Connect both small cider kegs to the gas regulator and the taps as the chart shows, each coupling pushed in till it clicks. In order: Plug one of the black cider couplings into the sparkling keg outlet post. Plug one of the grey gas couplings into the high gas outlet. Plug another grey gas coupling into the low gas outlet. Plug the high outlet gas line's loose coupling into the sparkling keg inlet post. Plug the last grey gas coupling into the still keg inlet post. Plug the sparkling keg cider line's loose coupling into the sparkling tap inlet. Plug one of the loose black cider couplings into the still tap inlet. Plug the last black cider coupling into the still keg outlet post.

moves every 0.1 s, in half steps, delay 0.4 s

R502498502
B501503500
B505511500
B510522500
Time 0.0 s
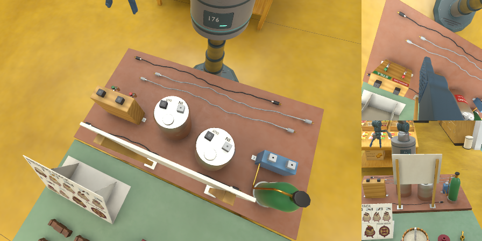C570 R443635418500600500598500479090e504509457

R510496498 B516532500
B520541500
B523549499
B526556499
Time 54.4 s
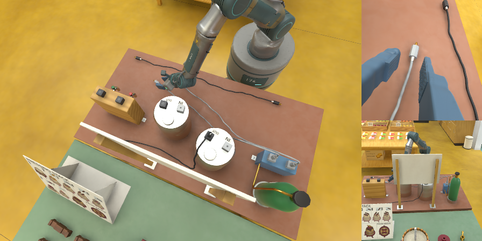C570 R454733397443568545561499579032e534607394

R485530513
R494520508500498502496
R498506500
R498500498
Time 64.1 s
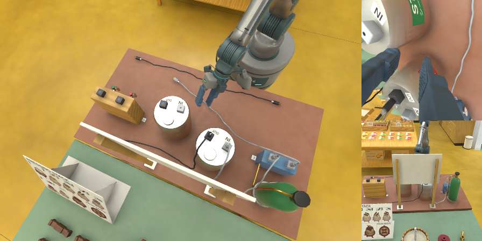C570 R515693339469590468588540527038e584575416

R475538561531484517500
R474538559533484515500
R474536557535486515500
R474534557535488513500
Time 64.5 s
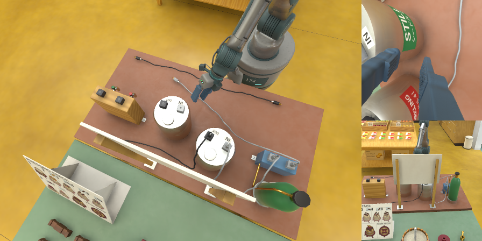C570 R510701349463591482580541543038e580577413

R476530557535488513500
R476528557534490511500
R476526555536492508500
R476526555538492506500
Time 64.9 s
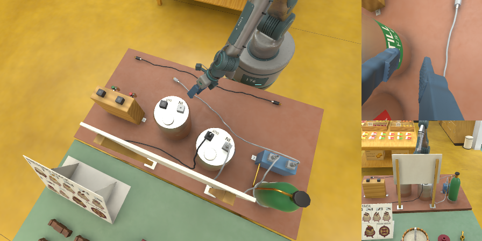C570 R503710363453588500568537563038e575579408

R476526555538492504500
R474526557538494502500
R474526557538496498500
R474526557538498496500
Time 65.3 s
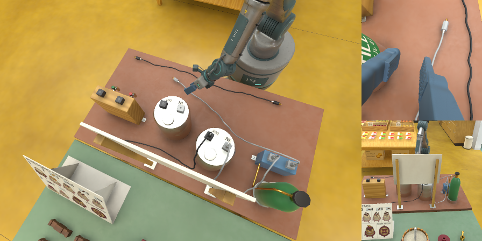C570 R497716375446583518561523576038e569582402

R474528557538498494500
R474534557536500492500
R478538547524500495500
R483536533514500497500
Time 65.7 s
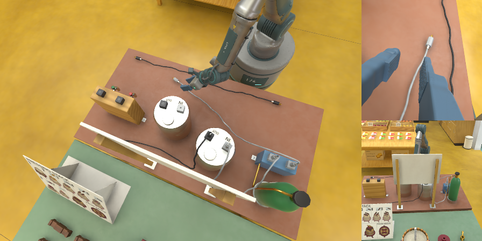C570 R491722386445575537557502582038e560589395

R493520518
R498506506502500500500
hold
hold
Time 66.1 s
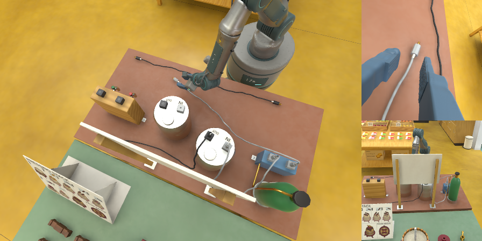C570 R486729396448568551556483581038e549598389

hold
R492504510500504500491
R481510519500508500500
R473518525500512500500
R471524525500512500500
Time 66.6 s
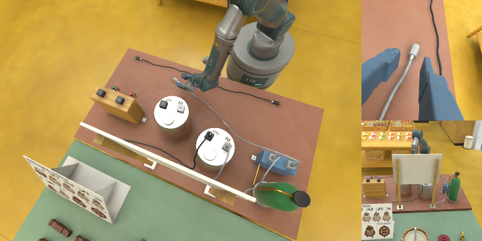C570 R484732398448567553556480580038e546601388

R473532523500508500500
R479534519500504502500
R489528512
R494518506500500500496
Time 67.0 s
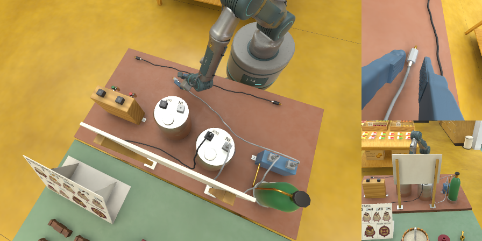C570 R480735402452567557562480576029e541604389

R498506502
R500502500
hold
R500500500498500502476
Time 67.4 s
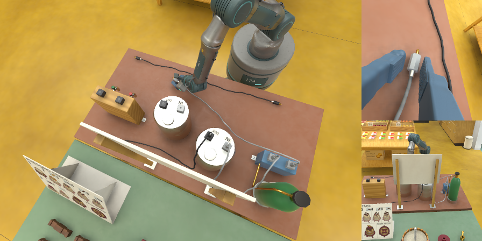C570 R475742405453567558564480574029e535610388

hold
R502498502500500500500
hold
hold
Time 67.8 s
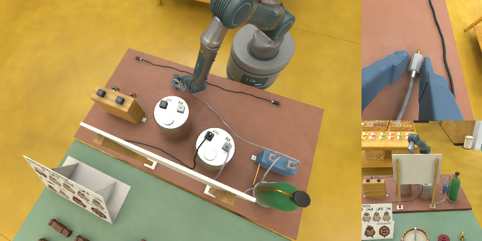C570 R475743404454567558564480574020e534611388

hold
hold
hold
R504498502
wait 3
R502478500
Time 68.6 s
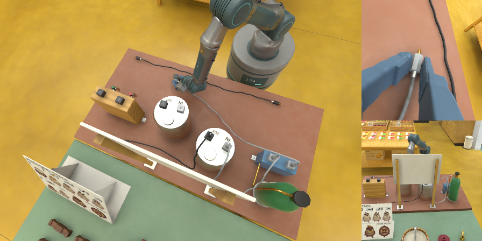C570 R475743404453567558564480574018e534611388

R502458498498500502500
R506440490486502507500
R505434482475502513500
R505436474467504517500
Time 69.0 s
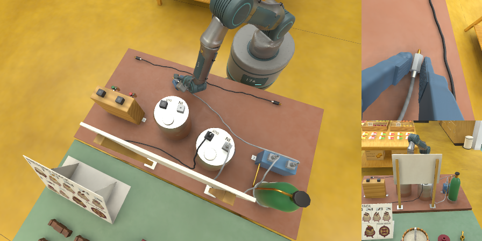C570 R475743405453567558564480574018e534611388

R507444472465506516500
R509450468464508512500
R509454466462508510500
R510456464462510508500
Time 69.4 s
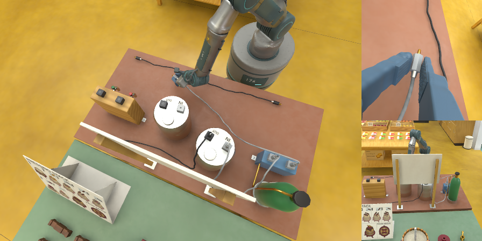C570 R476730401449571550565494575018e541601393

R510458464462510506500
R510460462462510504500
R510460462464512502500
R510460462464512500500
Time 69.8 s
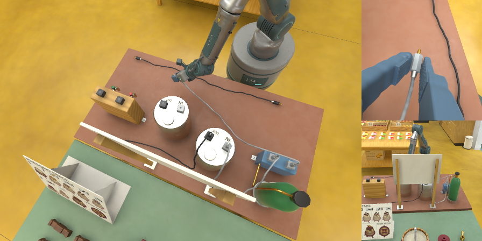C570 R477721394446577533569519570018e552590401

R510460462464514498500
R510458464464514496500
R510456462464516496500
R508456462464516496500
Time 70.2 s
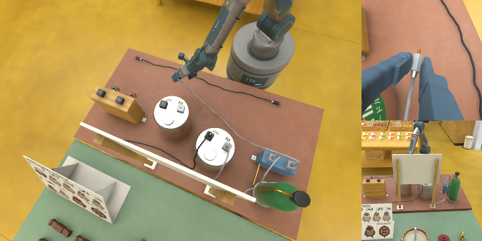C570 R479712386446583516574538555018e561584408

R508456462466516493500
R510456464466518493500
R512456461466518493500
R512456459466518491500
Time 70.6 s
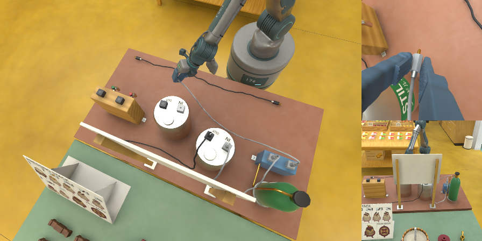C570 R481704378450587500581547535018e568580413

R510456460466518491500
R510456460466516491500
R514456459466516489500
R514456457465516487500
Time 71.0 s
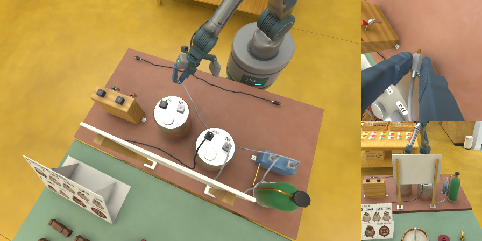C570 R484695369454587485587548512018e574577418

R514458455465514487500
R514458455465514485500
R514458453465512483500
R514460451465510483500
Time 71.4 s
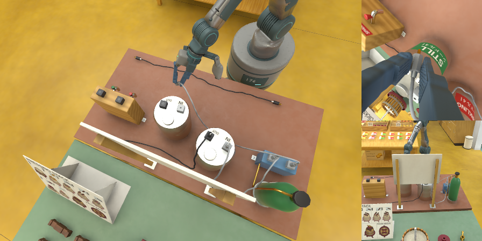C570 R486686361458585470591541489018e578576421

R514462447467510481500
R516466441467510479500
R513474437469508477500
R508492444477504483500
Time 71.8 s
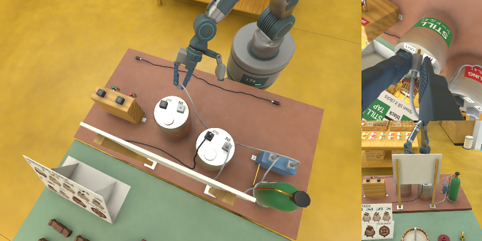C570 R488678351464581453592525472018e581575422

R502510456486502489500
R501512474492500494500
hold
hold
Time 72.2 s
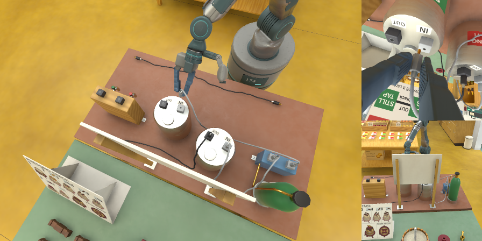C570 R491672338472574439592504462018e579575421

hold
hold
hold
R498506492
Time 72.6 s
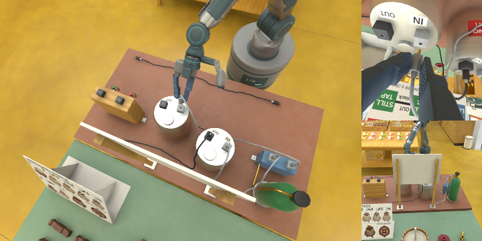C570 R491675333475572436592498462018e575577418

R495516482
R497520484
R500516496
R502512504
R502514504
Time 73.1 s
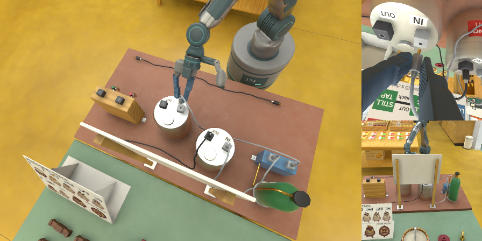C570 R491675333475572436592498462018e574577418

R502516502
R504516502
R504520504
R502526504
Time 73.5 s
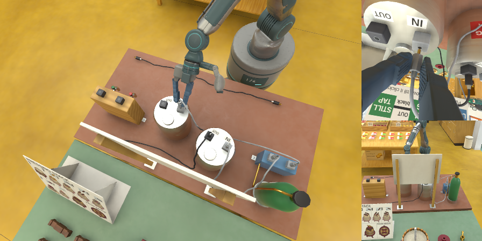C570 R490679331475572436592498462018e571578415

R502528502
R502534502
R502534502
hold
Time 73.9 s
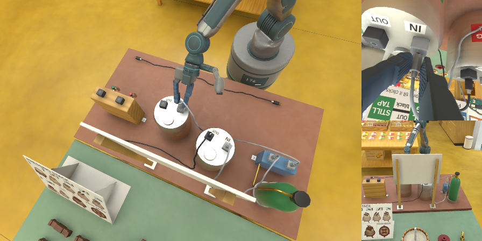C570 R490682330474571435592499462018e570579414

hold
hold
R504512504
R504502504504502496520
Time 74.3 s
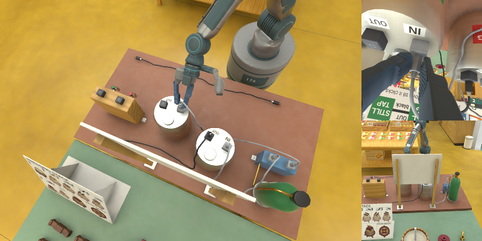C570 R490684330474570434593499462018e569579414

R504498504
hold
hold
hold
hold
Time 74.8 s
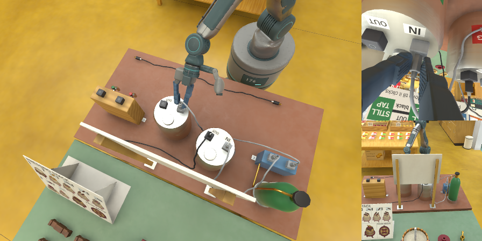C570 R490684330474571435592498462018e569579414

hold
hold
hold
R506492504
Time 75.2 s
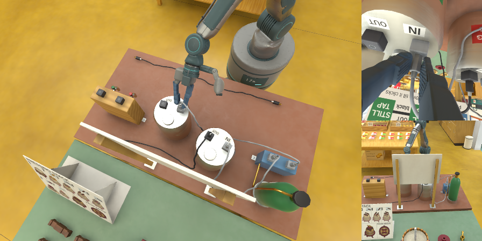C570 R490684330474572435592498461018e569579414

R512486507
R517474517
R517464529
R520452543
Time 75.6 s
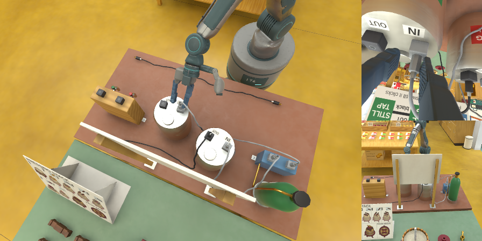C570 R490684331474572435592498461038e569579414

R522444551
R524438557
R526440553
R527448533
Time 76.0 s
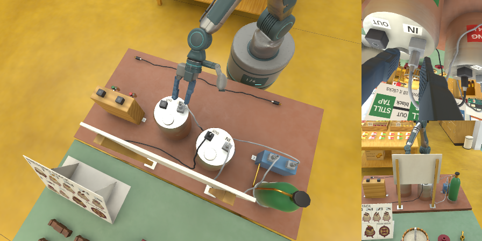C570 R492679334474572435592498461038e574577418

R526458511
R516474499
hold
R502498502
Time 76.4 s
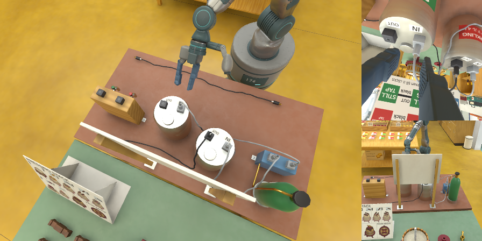C570 R497667345474572435592498461038e586574426

hold
hold
B499495500
B497485500
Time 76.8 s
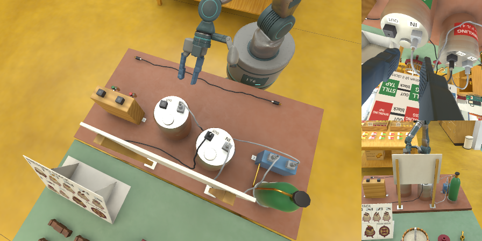C570 R500662346474572436592498461038e591573429

B496474500
B494465500
B492456499
B491448499
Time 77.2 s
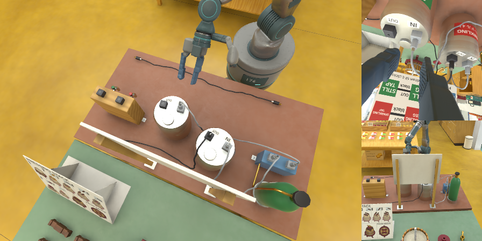C570 R500662347474572436592498461038e591573429

B490441500
B489436500
B488433499
B488432499
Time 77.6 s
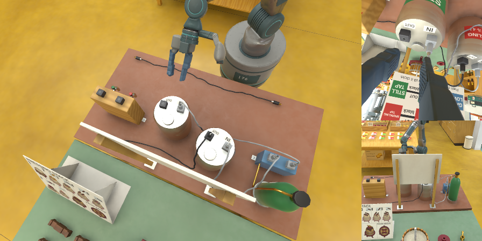C570 R487662352474572436592498461038e578573435

B489432500
B489434500
B489437499
B490442499
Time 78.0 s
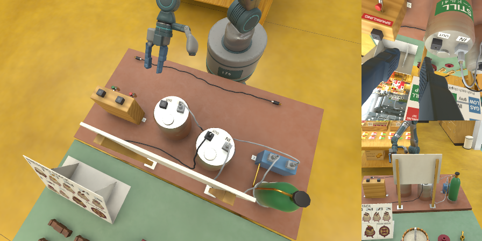C570 R461662363474572436592498461038e553573445

B491449500
B492458500
B494467500
B496477499
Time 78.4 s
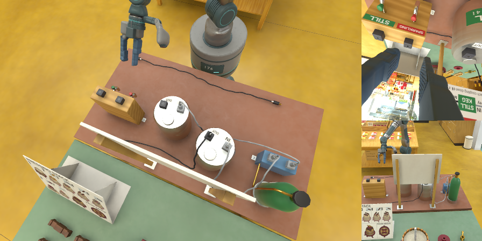C570 R435662374474572436592498461038e526573456

B498487500
hold
hold
hold
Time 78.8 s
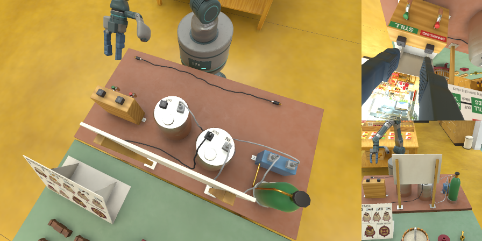C570 R417662381474572436592498461038e509573463

hold
hold
hold
hold
